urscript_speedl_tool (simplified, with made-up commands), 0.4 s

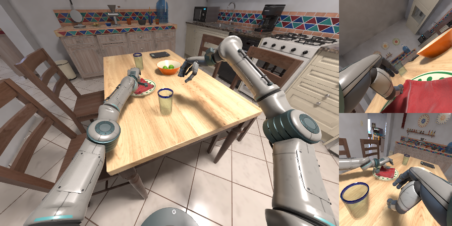R 72 265 548, -48 86 -13, -53 -17 83, 39, tips 15 21 122, 21 75 123, 4 75 123, -13 76 120, -28 77 107. L -218 372 770, -4 69 72, 4 72 -69, 33, tips 15 -24 122, 21 -71 123, 4 -71 123, -13 -72 120, -28 -74 108. Camera 439, 0 69 73, 100 0 0

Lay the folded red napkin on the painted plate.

right: speedl(in_tool([0.000, 0.000, 0.000, 0.00, 0.00, 0.00]), a=5)
right: rq_move(146)
right: set_thumb([0.000, 0.000, 0.000])
right: set_index([0.000, 0.000, 0.000])
right: set_middle([0.000, 0.000, 0.000])
right: set_ring([0.000, 0.000, 0.000])
right: set_little([0.000, 0.000, 0.000])
left: speedl(in_tool([0.001, -0.026, -0.024, 0.00, 0.00, 0.00]), a=5)
left: rq_move(134)
left: set_thumb([0.000, 0.010, 0.000])
left: set_index([0.000, -0.008, 0.000])
left: set_middle([0.000, -0.008, 0.000])
left: set_ring([0.000, -0.011, 0.000])
left: set_little([0.000, -0.008, -0.002])
